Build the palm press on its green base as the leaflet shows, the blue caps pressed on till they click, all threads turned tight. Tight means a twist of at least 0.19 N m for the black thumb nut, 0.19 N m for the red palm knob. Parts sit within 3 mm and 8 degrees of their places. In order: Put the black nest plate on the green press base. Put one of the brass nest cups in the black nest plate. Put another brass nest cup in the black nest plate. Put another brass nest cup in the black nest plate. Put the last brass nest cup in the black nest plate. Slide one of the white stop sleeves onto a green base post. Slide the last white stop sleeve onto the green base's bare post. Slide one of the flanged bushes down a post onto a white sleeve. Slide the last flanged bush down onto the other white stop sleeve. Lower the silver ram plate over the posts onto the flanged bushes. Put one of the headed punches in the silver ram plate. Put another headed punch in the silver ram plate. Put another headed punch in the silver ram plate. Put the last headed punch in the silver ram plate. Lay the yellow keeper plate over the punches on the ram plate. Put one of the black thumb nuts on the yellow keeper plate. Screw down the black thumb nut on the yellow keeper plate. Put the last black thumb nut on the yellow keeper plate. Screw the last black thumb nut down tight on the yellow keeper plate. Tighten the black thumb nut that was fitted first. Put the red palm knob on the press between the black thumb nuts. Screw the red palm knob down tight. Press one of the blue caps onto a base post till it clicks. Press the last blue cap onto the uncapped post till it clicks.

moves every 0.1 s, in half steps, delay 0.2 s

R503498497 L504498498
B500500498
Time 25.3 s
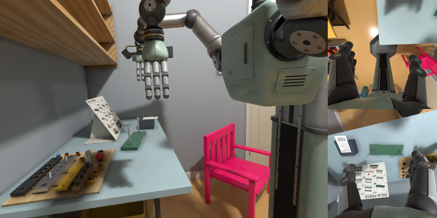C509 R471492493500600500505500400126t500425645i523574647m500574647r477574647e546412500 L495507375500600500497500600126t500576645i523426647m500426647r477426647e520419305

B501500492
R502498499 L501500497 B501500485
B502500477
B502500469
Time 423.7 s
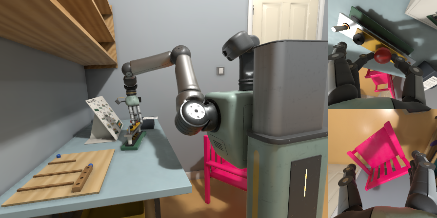C509 R656552544500600500404500472126t500425645i523574647m500574647r477574647e681472473 L452552485500600500488500599037t500529645i523418643m500474647r477416643e522469456

L499498496500602500500i500503501e496500501
L500498498500604500500e496502501
L500498498502604500500i500502501e497502503
L500498498502604500500t500492498m500511497e496500501
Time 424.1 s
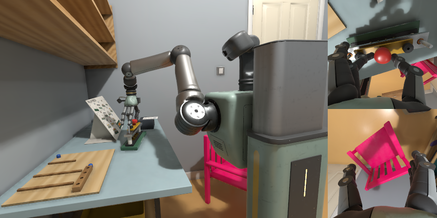C509 R656552544500600500404500472126t500425645i523574647m500574647r477574647e681472473 L452552485500600499553501585037t500529645i523421644m500474646r477415643e522468455

L500498498500606500500m500512497r500496498e497502503
L500498498500598500500t500491498m500513497e497504503
L500498498500562500500
hold
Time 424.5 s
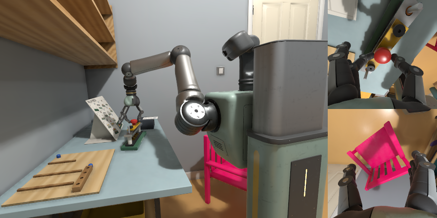C509 R656552544500600500404500472126t500425645i523574647m500574647r477574647e681472473 L452552485500600500597500524037t500529645i523422645m500474646r477413641e522469456

hold
L500498498500500500500t500492498m500511497r500501500
Lt500494499m500508498r500501500
L500498498502498500500t500498500m500503500r500499500
L500500498502496500500t500501500m500499500
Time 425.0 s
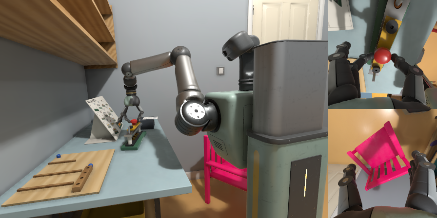C509 R656551544500600500404500472126t500425645i523574647m500574647r477574647e681472473 L452552485500600500599500514037t500529645i523422645m500474647r477413641e522469456

L499500496500494500500r500499500
L500500498500486500500t500501500m500499500
L500500498500450500500t500501500m500499500e493488487
L499500496500414500500t500503500m500498500
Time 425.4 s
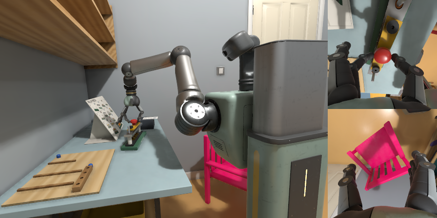C509 R656552544500600500404500472126t500425645i523574647m500574647r477574647e681472473 L452552485500600500598500520040t500530645i523422645m500473647r477411640e522469456

L499498496500400500500m500497500
L502498498500398500500m500498500
L502500498500396500500t500501500i500497499r500498499e490482473
L500500498500394500500t500499500i500487493r500495496
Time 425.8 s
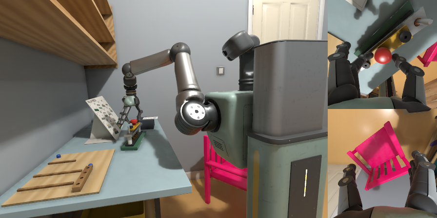C509 R656552544500600500404500472126t500425645i523574647m500574647r477574647e681472473 L452552485500600500553500585045t500533645i523422645m500470647r477411640e521465451

L500498498502396500500t500499500i500484491
L502498498500396500500i500486492r500489492
L502500498500398500500i500488491e496494493
L500500500500396500500i500492494e501502506
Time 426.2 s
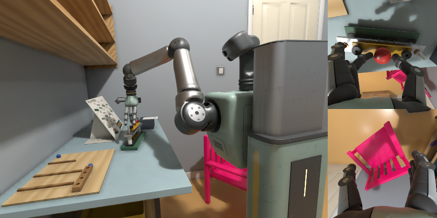C509 R656551544500600500404500472126t500425645i523574647m500574647r477574647e681472473 L452552485500600500487500599045t500532645i523407637m500470647r477410639e519461445

L500500500500394500500i500493494r500495496e502506510
L500498498500398500500i500493494r500496497e498502502
L500498498500398500500i500496496r500496496e498502502
L500498498500396500500i500498498e496500501
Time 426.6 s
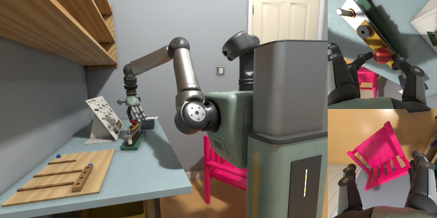C509 R656552544500600500404500472126t500425645i523574647m500574647r477574647e681472473 L453552485500600500420500560044t500532645i523399631m500470647r477402633e520461446

L500500498500394500500r500496496e496500501
L500500498500396500500r500498498e496502501
L500500498500396500500r500495496e497504503
L500498498500396500500r500498498e497502503
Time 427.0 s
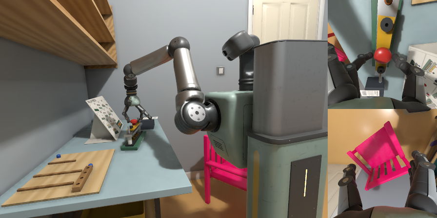C509 R656552544500600500404500472126t500425645i523574647m500574647r477574647e681472473 L453552485500600500401500486044t500532645i523398629m500470647r477402633e520461446

L498498498500396500500r500495496e497502505
L498498498502394500500e494500499
L498500498502396500500
L500500498500402500500
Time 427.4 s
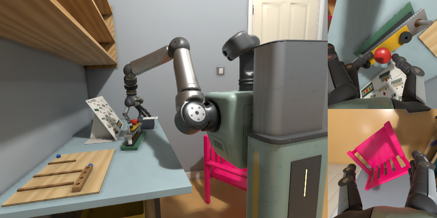C509 R656552544500600500404500472126t500425645i523574647m500574647r477574647e681472473 L452552485500600500440500420044t500532645i523398629m500470647r477400632e520461446

L500498498500440500500r500498498
L500498498500480500500r500498498
hold
hold
